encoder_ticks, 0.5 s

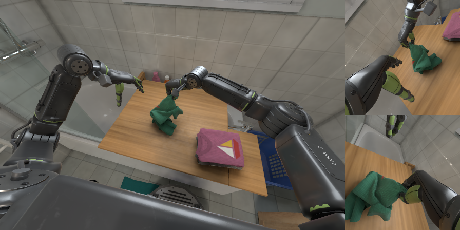R joints 76 9 -81 74 69 -49 6, 556 122 921, 8 10 -99, 52 85 12, 1, tips 15 37 125, 22 53 127, 3 52 126, -12 47 121, -28 49 109. L joints 34 52 -8 122 70 -95 8, 433 274 1011, 0 0 -100, -86 51 0, 96, tips 15 12 123, 21 -106 124, 4 -106 125, -13 -107 122, -28 -104 102. Torso joints 411. Base. Head 12 52. Camera 97 18 1373, 60 13 -79, 21 -98 0
2911,2148,1129,2885,2835,1494,2119,1,15,37,125,22,53,127,3,52,126,-12,47,121,-28,49,109,2434,2642,1959,3434,2839,969,2134,96,15,12,123,21,-106,124,4,-106,125,-13,-107,122,-28,-104,102,411,0,0,2048,2185,2639

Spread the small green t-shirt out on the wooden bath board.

2956,2201,1180,3002,2808,1456,2214,0,20,77,103,18,27,114,5,40,119,-12,47,122,-28,49,109,2434,2642,1960,3433,2839,969,2134,96,15,12,123,21,-106,124,4,-106,125,-13,-107,122,-28,-104,102,411,0,0,2048,2186,2639
